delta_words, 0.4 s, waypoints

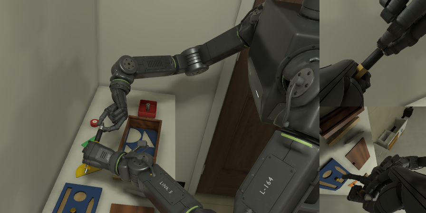R -106 526 621, -65 41 -64, 76 26 -60, 12, tips 13 27 105, 20 51 106, 5 52 105, -9 34 55, -18 33 50. L -141 602 584, -47 69 55, 82 57 0, 17, tips -11 -5 100, 17 -35 53, 4 -35 54, -8 -32 46, -18 -31 47. Base. Camera 1516, 7 57 82, 99 -12 0

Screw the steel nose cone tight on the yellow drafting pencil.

R left 2 up 2 tipnear 11 cw 28 tipright 49 close 12t501513495i498494497m499495497r500500497l500500498 L right 0 tipaway 0 open 1t499500499i500499499m500499499r500499501l500497497 B500500500
